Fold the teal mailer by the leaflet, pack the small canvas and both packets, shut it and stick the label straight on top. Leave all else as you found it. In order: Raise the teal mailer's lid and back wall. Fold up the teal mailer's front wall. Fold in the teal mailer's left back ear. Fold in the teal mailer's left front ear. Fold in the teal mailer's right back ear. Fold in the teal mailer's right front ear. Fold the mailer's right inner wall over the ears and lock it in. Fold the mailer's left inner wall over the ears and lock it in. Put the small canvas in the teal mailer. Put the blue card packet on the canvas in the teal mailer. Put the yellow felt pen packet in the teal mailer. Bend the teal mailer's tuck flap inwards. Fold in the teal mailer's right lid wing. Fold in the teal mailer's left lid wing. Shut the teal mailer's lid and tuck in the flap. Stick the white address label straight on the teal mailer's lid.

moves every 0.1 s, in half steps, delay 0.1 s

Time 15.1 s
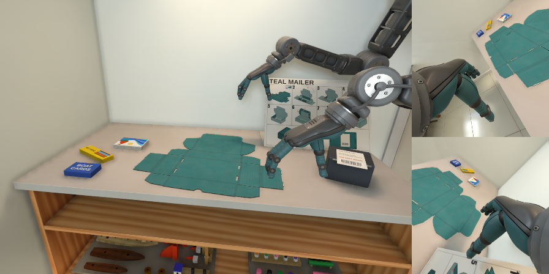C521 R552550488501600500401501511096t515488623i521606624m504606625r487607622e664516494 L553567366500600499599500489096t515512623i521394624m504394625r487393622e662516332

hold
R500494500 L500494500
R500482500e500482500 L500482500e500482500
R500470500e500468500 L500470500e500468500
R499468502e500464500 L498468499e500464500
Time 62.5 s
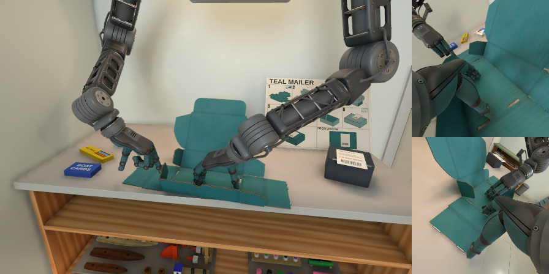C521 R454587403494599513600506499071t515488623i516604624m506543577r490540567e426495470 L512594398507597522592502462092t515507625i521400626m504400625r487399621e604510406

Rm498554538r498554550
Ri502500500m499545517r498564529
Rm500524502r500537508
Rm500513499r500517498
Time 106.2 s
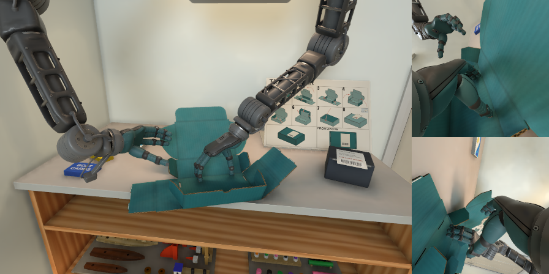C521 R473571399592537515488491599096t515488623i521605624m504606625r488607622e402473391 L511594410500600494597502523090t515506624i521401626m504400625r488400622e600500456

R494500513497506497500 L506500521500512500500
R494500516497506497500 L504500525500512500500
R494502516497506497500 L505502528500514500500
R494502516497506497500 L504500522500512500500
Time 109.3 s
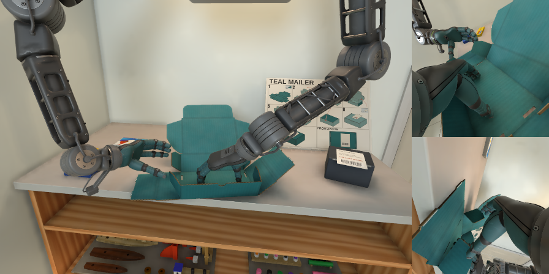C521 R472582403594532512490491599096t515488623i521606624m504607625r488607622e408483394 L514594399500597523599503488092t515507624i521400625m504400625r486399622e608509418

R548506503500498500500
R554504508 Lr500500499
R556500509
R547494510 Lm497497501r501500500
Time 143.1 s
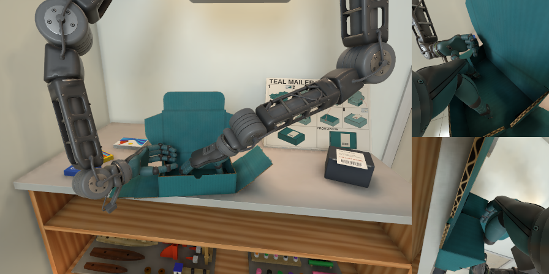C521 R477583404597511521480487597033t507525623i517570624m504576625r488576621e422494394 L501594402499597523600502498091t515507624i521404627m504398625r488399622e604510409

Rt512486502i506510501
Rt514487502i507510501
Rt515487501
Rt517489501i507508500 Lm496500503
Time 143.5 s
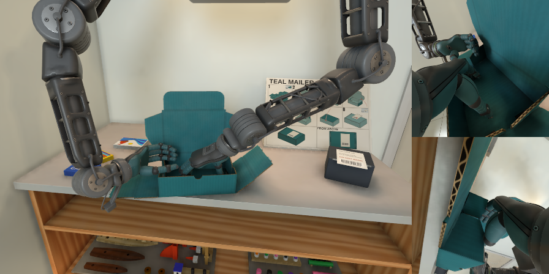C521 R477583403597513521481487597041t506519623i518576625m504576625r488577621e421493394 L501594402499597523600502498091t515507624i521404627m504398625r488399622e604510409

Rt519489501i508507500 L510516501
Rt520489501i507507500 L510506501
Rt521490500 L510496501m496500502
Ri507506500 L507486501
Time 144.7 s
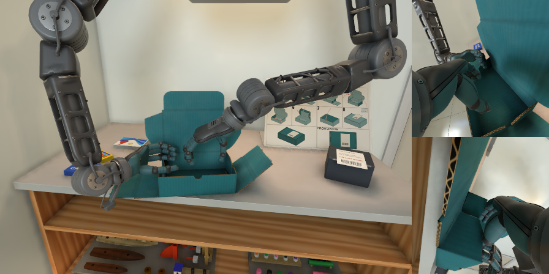C521 R477582403597513520481487597042t511518624i521576625m504576625r488577621e420493394 L504574401494598518600505502069t515493625i521410626m504409626r488413622e615507413

L586468520487492518500t500497500m500505500
L598478525488492516500t500496500m500502500
Rt515489500 L600488529490492515500t500501500
L598496531491492513500t500496500i500503500m500502500
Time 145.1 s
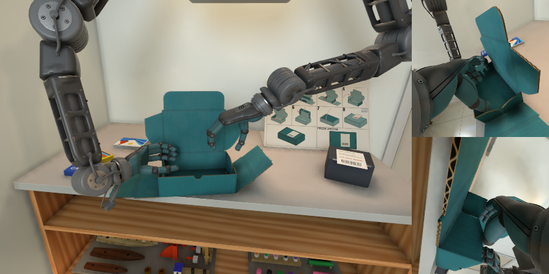C521 R477582403597513520481487597043t511518624i521576625m504576625r488577621e420493394 L519566404481598508598519506056t515489625i521418625m504417626r488417622e635495418

L593500534489492512500t500500499i501500500m500501500
L591504532491494511500t500499500
L586512533494494510500t500501500i500499500
L580518527492496512500t500498500i500502500m500503499r500502500
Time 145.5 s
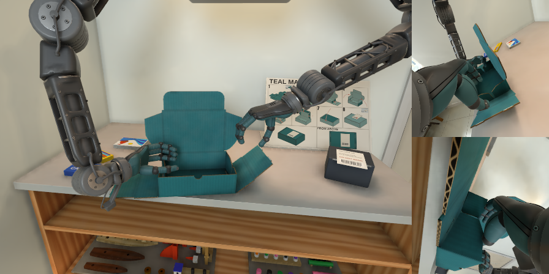C521 R477582403597513520481487597043t511518624i521576625m504576625r488577621e420493394 L538565410471596500595528510054t515487624i521419625m504419626r488417622e650478420

Rt514489499i507507500 L570526527494496516500t500495500i500503500m500502500r500505500
L565534523494498522500t500499500i500501500r500501500
L556540518496500523500t500493500i500504500m500502500r500503500
Rt514489500 L546540514499500523500t500499500i500501500
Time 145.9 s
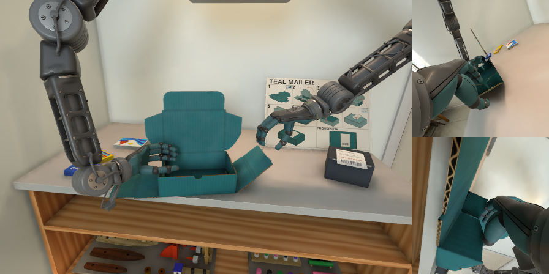C521 R477582403597513520481487597043t511518623i521576625m504576625r488577621e420493394 L552570415460592495591540511049t515485624i521420625m504421626r488420622e654470415

L526538510500500518500t500493499i500504499m500503499
Rt514490501i507508500 L510538506499500510500t500501500i500501500m500501500
Rt514490501 L497534503500500506500
L494528500499500504500
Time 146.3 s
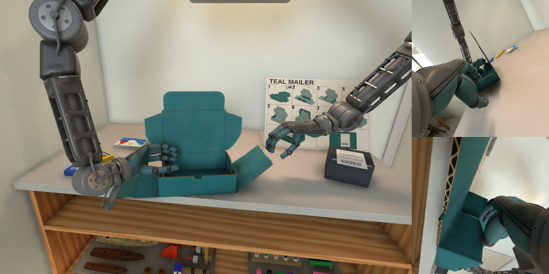C521 R478582403597513520481487597043t510517623i521576625m504576625r488577621e420493394 L558578417449586494585551510042t515480624i521424625m504423625r488422622e652475413

L497518500
Rt514491500
hold
Rt514492500i506508500
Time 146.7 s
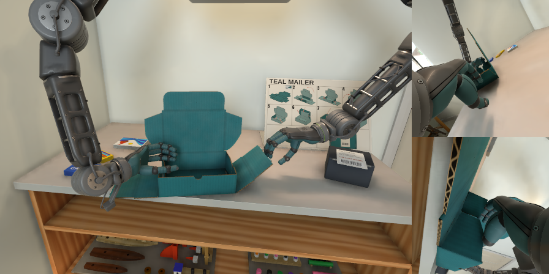C521 R477582403597513520481487597043t510517624i521576625m504576625r488577621e420493394 L557582417447585493584553510045t515483624i521423625m504423625r488422622e649479414

L502500501
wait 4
Rt513491501 L504500501
hold
hold
Ri506508500 L503500503
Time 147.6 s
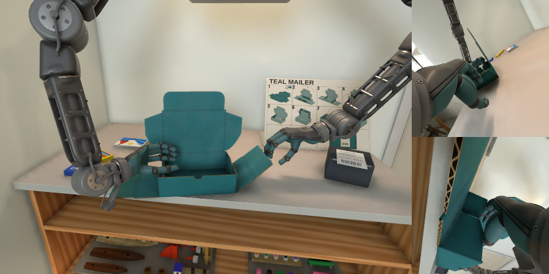C521 R477582403597513520481487597043t509518624i521576625m504576625r488577621e420493394 L557582417447585493584553510045t515483624i521423625m504423625r488422622e649478413

hold
L499498502
L484494500
L469490496
Rt513491500i506508500 L456486496
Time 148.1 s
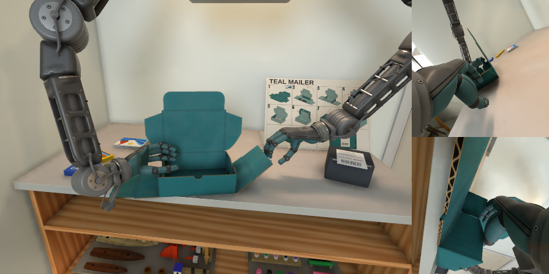C521 R477582403597513520481487597043t509518624i521576626m504576625r488577621e420493394 L556581417447585493584553510045t515483624i521423625m504423625r488422622e649479414

L447482493501500498500
L439476494501500496500
Rt511494500i505505499 L434474493501500493500
Rt507506500i500496500m500499500 L426478493
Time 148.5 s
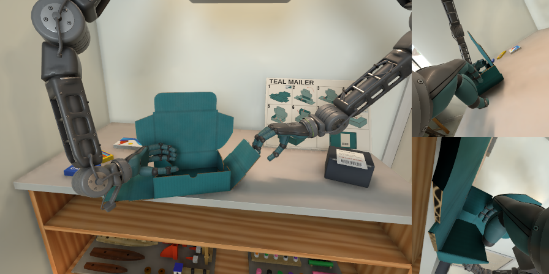C521 R477583403597513521481487597050t510514624i522584626m504576625r488577621e421493394 L546577415448585494585552510044t515483624i521423625m504424625r488422622e648480414

Rt509519498i496490499m500496499 L427484492
Rt511529496i496483499m500494499 L456496496
Rt512526495i498485498m500494498 L486502501
Rt510510499i499492499m500498500
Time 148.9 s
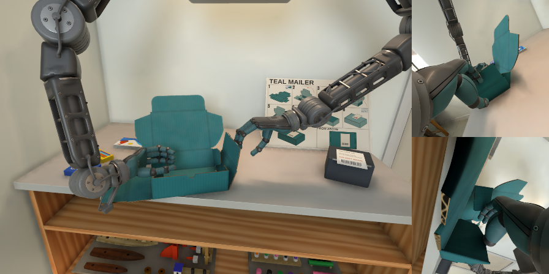C521 R476584403597513520481490598031t505528621i521575625m504572624r488577621e421494394 L533573414450586494586551510045t515483624i521423625m504423625r488422622e645485417

Rt509496503i500499500m500502501
Rt508489505i500504501m500504501
Rt509488504i500505501
Rt510491503i500505501m500502500
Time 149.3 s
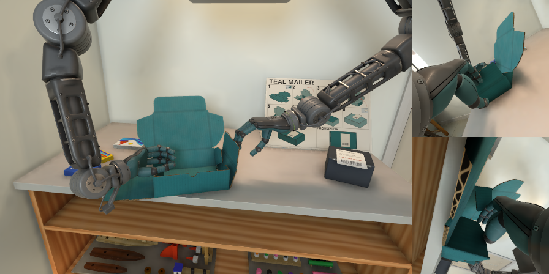C521 R476584403597512521481489598022t505533621i521568624m504572625r488577621e422494394 L533573414450586494586550510044t515483624i521423625m504423625r488422622e645485417

Rt511493502i500504500m500502500
Rt511494502i500504500
Rt511494502
Rm500501501
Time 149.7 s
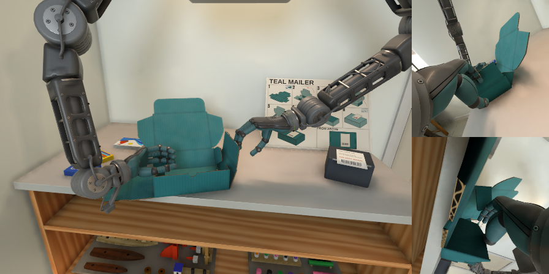C521 R476584404597512521481489598033t503525622i520573625m504575625r488577621e422494394 L533573414450586494586550510044t515483624i521423625m504423625r488422622e645485416

Rt512495502i501502501 Lm499499501
L503500500t500505500i500495500m499494501r500496500
Rt512496502 L514498505501496496500t500513500i500487500m499485500r500488500
R500508500 L528496511502490491500i500488500m500484499
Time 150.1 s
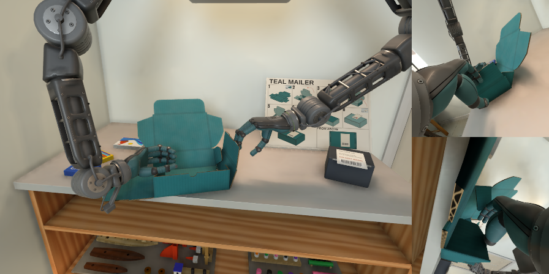C521 R477584404597512521481489598038t503522623i521575625m504576625r488577621e421494394 L533573414450586494586550510046t515484624i521422625m504422626r488422622e645485416

R501508498t512496502 L538490517503486487500m500486499
R501506498 L538480515502484483500t500504500i500497500m501491499r500497500
R500502497t512495502i500502500m500502500r500502500 L526468507504490474500t500512500i500491500m501486499r500489500
R497500497t512492502i500506500m500506500r500505500 L509458502506496468500i500491500m501493500r500489500
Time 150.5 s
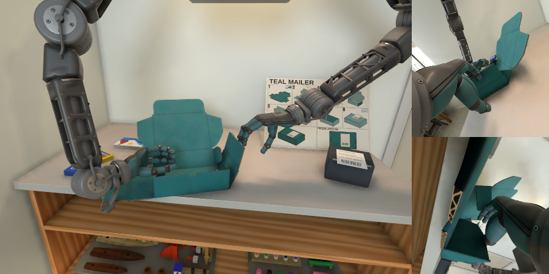C521 R477584403597512520481489598039t503521623i521575626m504576626r488577621e422494394 L540571416458590491589543519073t515496625i521411626m503405625r488411622e648479427

R495496496t510489501i500508500m500508500r500507500 L501452496508500464500i500491500r500491500
R494492495t511490501i500508500r500506500 L486456488509502465500m500502501
R491484495t509491500i500506500 L440470471514506475500
R485476492503498497500t510489500i500508500m500506500r500506500 L389488456516510485500
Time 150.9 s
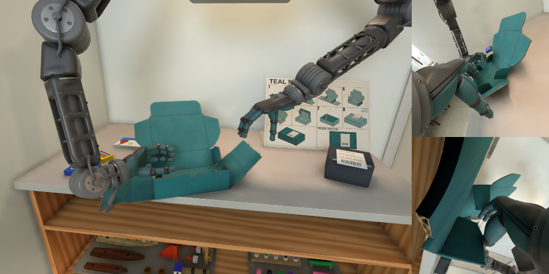C521 R476582403597512521480488597055t509513624i521582626m504583626r488583622e421493394 L541562416481598497596519521093t515507625i521399626m504398625r488399622e645473448

R478470494500498497500t508477499i500517500m500517500r500514500e475476489 L356506448518514492500
R477468501497496497500t506472496i500520499m500521500r500518500 L357522457520514496500
R480472504495494496500t499484497m500517499 L382536465520514496500
R483478507494494495500t496497499r500508500 L411546475517514493500
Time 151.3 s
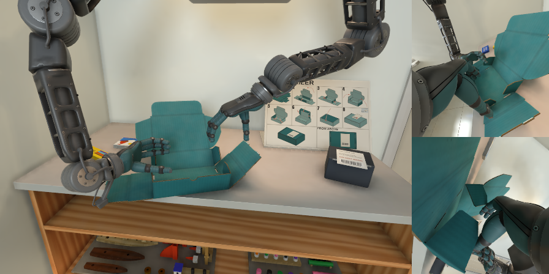C521 R472577402597511522479489597094t520490624i521600626m504598626r488597622e415488392 L515563408489599510598509515093t515507624i521399626m504399626r488399622e621497446

R489488509t495503501r500505500 L432552483512510495500
R494494510497498497500t497503501 L447556488510506498500e434530466
R497498513 L463560494507504498500e450520478
R498500511498498499500 L476562497
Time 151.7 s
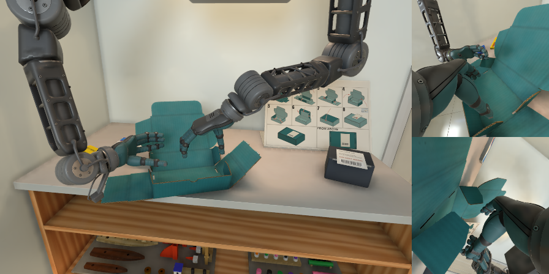C521 R470573403596509525476493597096t515487623i521604625m504607625r488606622e411485393 L500573404494598521600505508093t515507624i521399626m504399626r488399622e603508435

R497502513498498499500 L484564500
R498502514496498499500 L490562502500500500500
R498504514 L493556502
R498504511498498499500 L496546505501500498500
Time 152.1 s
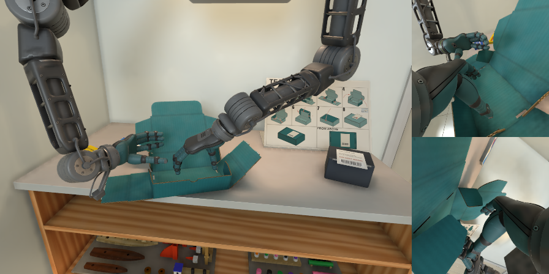C521 R469573406596509526475495597096t515487623i521604625m504607625r488607622e410484393 L496586403495597522600504507093t515507624i521399626m504399626r488399622e596511431

R499504513498498499500 L500538503501500496500
R501502511 L503530503501500493500
R499502510 L502522504502500491500
L506520505502500491500m499500500
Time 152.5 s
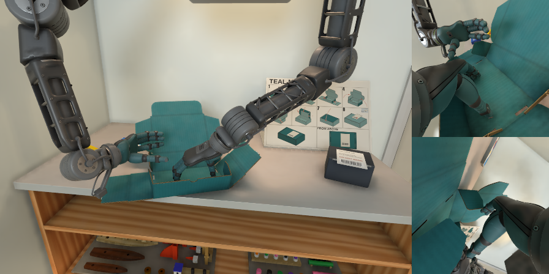C521 R469574409596509527474497596096t515487623i521604625m504607625r488607622e409484394 L495594404497597523600502507093t515507624i521399626m505399625r488399622e593512429

R500502503 Lr499500500
L510520506502502491500
L509520505m498501501
hold
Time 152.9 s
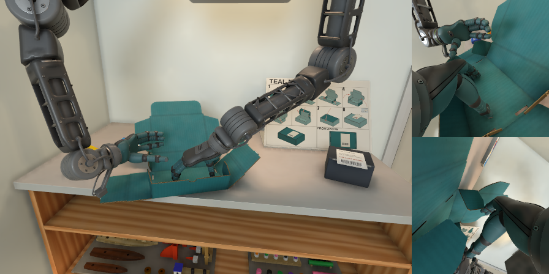C521 R469574409596509527474497596096t515487623i521604625m504607625r488607622e409485395 L495594404497597523600501508093t515507624i521399626m505398624r488398621e593512429

Lm497502502r498501500
hold
R496502505497498497500 Lm497502502
R488510508491496495500
R484516512488496495500 Lr499501501
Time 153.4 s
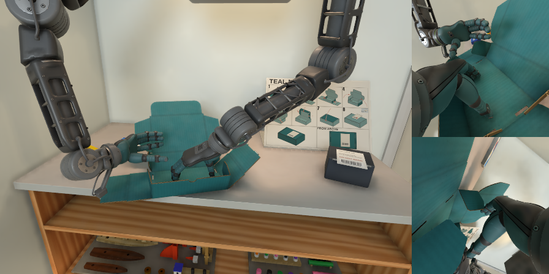C521 R469574409596508527473497596096t515487623i521604625m504607625r488607622e409485395 L495594404497597523600502507093t515507624i521399626m505399624r487399621e593512429

R488516508486496495500
R496512505486498495500
R501510498487500497500 Lm497502503
R504510493
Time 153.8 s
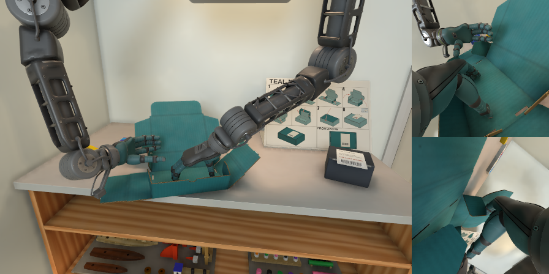C521 R466577411595507529471508595096t515487623i518604625m504607625r488607622e409485396 L495594404497597523600502507093t515507624i521399626m504399625r487399622e593512429

R507508480i503502499
R509506468498500499500 Lm497500502r499499500
R512506460498500496500i504503499
R513506461500500494500i505505499
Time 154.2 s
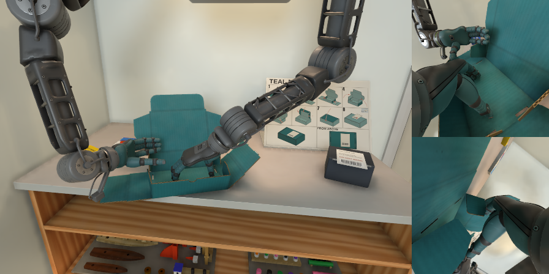C521 R467578407595508529471509595096t515487623i517602625m504607625r488607622e410485395 L494594404496597523600502507092t515507624i521399626m504400625r487400622e593512429

R511508467501500496500i505506498 Lr500499500
R508510473504500498500i506505498 Lm497500502
R506512481510500501500i506503499 Lr500499500
R502514491511500502500t500502501i503501500r500498500
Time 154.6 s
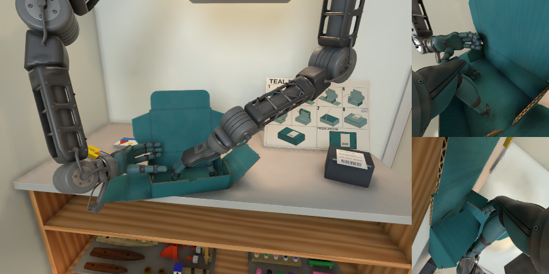C521 R469579400595506529471506595096t515487623i520606624m504607625r488607622e416488392 L495594404497597523600502507092t515507624i521399626m504400625r487399622e593512429

R502512501509502502500t500511503i500495502m500497501
R500510506506502502500t502522504i499488503m500494501r500496500
R500510506506500502500t504532504i500482504m500488501r500497500 Lr501500500
R502508504t504527502i501484503m500489500r500495500
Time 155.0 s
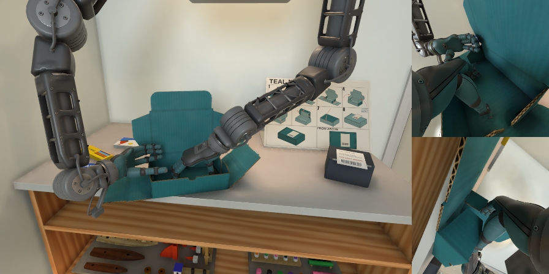C521 R469581400595507529471500596082t511503626i519598626m504603626r488603622e420491392 L494594404497597523600502507092t515507624i521399626m504400625r487398622e593512429

R502508507504500501500t504517500i501489502m500491500
Rt504509498i501493500m500495500r500494500
R500506506504500501500t503501497i501495498m500494499r500496500 Lm497499502
R500506506t502496499i501499498m500497500
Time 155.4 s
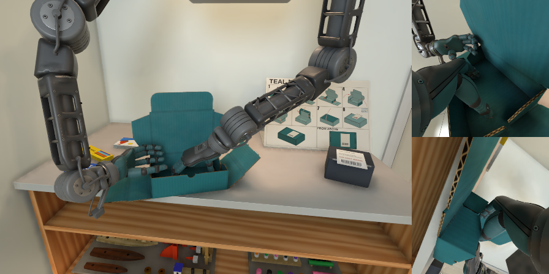C521 R469581400595508529471497596045t514527626i519582628m504592626r488597622e422493392 L495594404497597523600502507092t515507624i521399626m504400625r488398622e593512429

R502506507504500501500t502487500i501505499m500499500r500498500
R501508508t502481500i502509499r500495500
R501510508503500503500t503480500i502510499m500501500r500495500
R501512508t504486499i502506498m500498500r500494500
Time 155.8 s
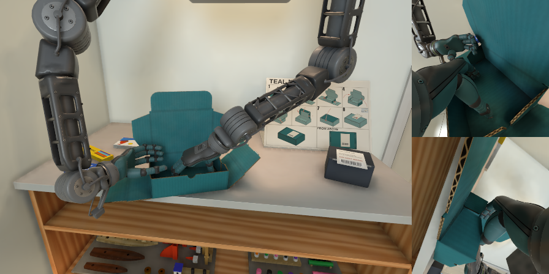C521 R469582401595508530471494595055t510516625i518582627m504589626r488593622e422493392 L495594404497597523600502507092t515507624i521399626m504400625r488398622e593512429

R499512510503498500500t507489499i502506498
R501514511506498500500t508498500i504504500m500499500r500495500
R504516511t508512499i504496500m500495499 Lm496498501
R505516512504500498500t509523498i504490500m500492499r500494500
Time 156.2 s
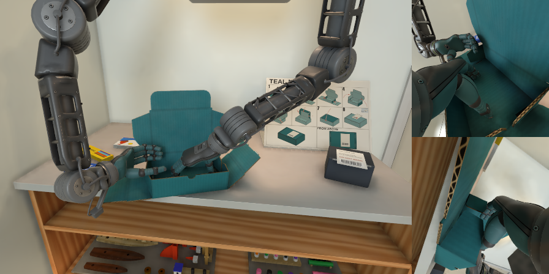C521 R468582401595511531470491595062t507510624i516585625m504588626r488587622e422493392 L494594404496597523600502507092t515507624i521399626m504400625r488398622e593512429

R504518514504500498500t509527496i504485499m500489499 Lm496497501
R504516514504500498500i504488498m500488499r500494500
R504516517504500498500t506501501i503498500m500493500
R503516518504500498500t506490503i503505501m500499500
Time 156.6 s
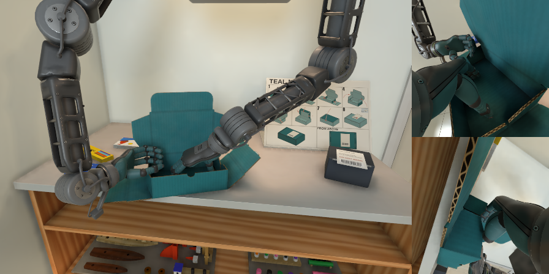C521 R468583401594512531470489595019t510537620i518567623m504575624r488581622e424494392 L495594404497597523600502507092t515507624i521399626m504400625r488398622e593512429

Rt506487504i503508502m500503501 Lm496497502r499501500
Rt507488502i503508501
Rt508489502i503508501m500502500
Rt508490502i504508501m500502500 Lr500501500
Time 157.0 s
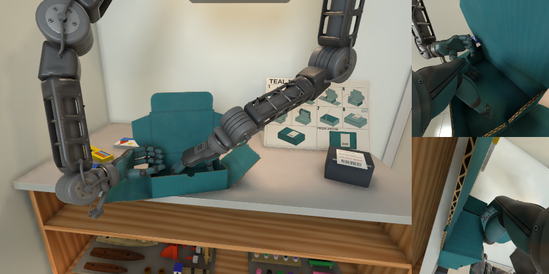C521 R468583402594513531470488595030t507528622i517569624m504577625r488580622e424494392 L494594404497597523600502507092t515507624i521399626m504400625r487399622e593512429

Rt508490502
Ri504508501 Lm495496502
Rt509492501
Rt509492501i504508500m500501500
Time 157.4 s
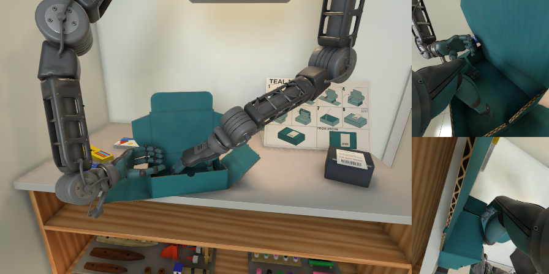C521 R468583402594513531470487595035t506524623i517571625m504578625r488580622e424494392 L494594404497597523600502507092t515507624i521399626m504400625r487399622e593512429

Rt507492501i502508500
R507514514t506491501i502509500m500502500r500502500 Lm495495502
R508516512t506488502i502511501m500504501r500504500 Lm495495501r500499500
R509514511t506487502i503511501m500505501r500505500
